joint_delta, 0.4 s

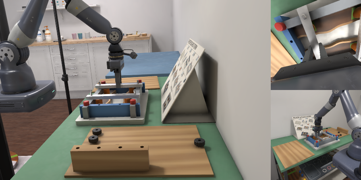R joints -6 43 88 0 50 6, 522 43 85, -1 0 -100, 0 -100 0, 23. Torso joints 509. Base. Camera 723 -1046 379, -11 95 -28, 99 9 -7

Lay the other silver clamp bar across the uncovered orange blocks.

R498503505497488504477 B500500500
